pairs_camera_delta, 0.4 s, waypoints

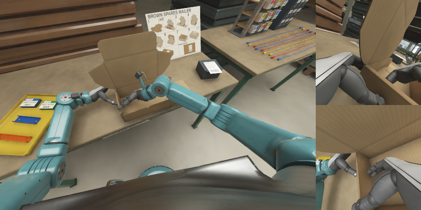R -173 -2 510, -83 56 -2, -18 -23 96, 85, tips 15 -3 125, 21 96 126, 4 97 125. L -205 -49 564, 92 32 23, -16 84 -51, 80, tips 15 1 124, 22 -93 126, 4 -94 125. Base. Head -10 56. Camera 1310, 0 -56 -83

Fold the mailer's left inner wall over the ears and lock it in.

R: position x=-2 y=+4 z=-1 rotation rx=-0.5 ry=-1.5 rz=-1.4 grip=-2 thumb thumb_x=+0 thumb_y=+1 thumb_z=+0 index index_x=+1 index_y=-3 index_z=+0 middle middle_x=+0 middle_y=+0 middle_z=+0 | L: position x=+1 y=-1 z=+1 rotation rx=+0.1 ry=-0.5 rz=-0.1 grip=-15 thumb thumb_x=+0 thumb_y=-10 thumb_z=+1 index index_x=+0 index_y=+0 index_z=+0 middle middle_x=+0 middle_y=+0 middle_z=+0 | base forward=+1 left=-1 turn_left=+0.0
